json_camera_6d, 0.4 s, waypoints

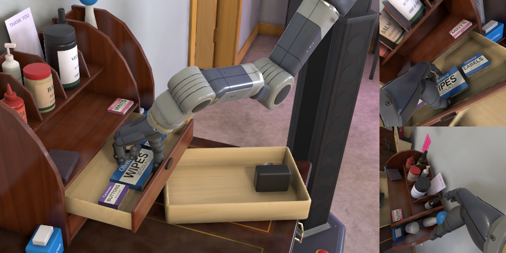R -211 -310 1114, -4 84 55, -90 21 -39, 96, tips 15 -12 123, 21 106 124, 4 106 125, -13 107 122, -28 104 102. L -109 78 1080, -5 84 54, 94 21 -25, 43, tips 15 -7 124, 15 -86 123, 6 -44 69, -10 -40 61, -21 -40 55. Camera 1528, 4 -84 -54
{"right": {"position": [-0.211, -0.310, 1.114], "rotation": [0.441, 0.503, -0.744, -0.897, 0.214, -0.387], "gripper": 0.096, "thumb": [0.015, -0.012, 0.123], "index": [0.021, 0.106, 0.124], "middle": [0.004, 0.106, 0.125], "ring": [-0.013, 0.107, 0.122], "little": [-0.028, 0.104, 0.102]}, "left": {"position": [-0.109, 0.078, 1.080], "rotation": [0.325, -0.497, 0.804, 0.945, 0.211, -0.251], "gripper": 0.043, "thumb": [0.015, -0.007, 0.124], "index": [0.015, -0.086, 0.123], "middle": [0.006, -0.044, 0.069], "ring": [-0.010, -0.040, 0.061], "little": [-0.021, -0.040, 0.055]}}

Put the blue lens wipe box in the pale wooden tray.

{"right": {"position": [-0.211, -0.310, 1.114], "rotation": [0.441, 0.502, -0.744, -0.897, 0.213, -0.387], "gripper": 0.096, "thumb": [0.015, -0.012, 0.123], "index": [0.021, 0.106, 0.124], "middle": [0.004, 0.106, 0.125], "ring": [-0.013, 0.107, 0.122], "little": [-0.028, 0.104, 0.102]}, "left": {"position": [-0.108, 0.061, 1.069], "rotation": [0.326, -0.498, 0.804, 0.944, 0.213, -0.251], "gripper": 0.028, "thumb": [0.016, -0.023, 0.122], "index": [0.016, -0.070, 0.122], "middle": [0.006, -0.044, 0.064], "ring": [-0.009, -0.041, 0.057], "little": [-0.021, -0.041, 0.052]}}
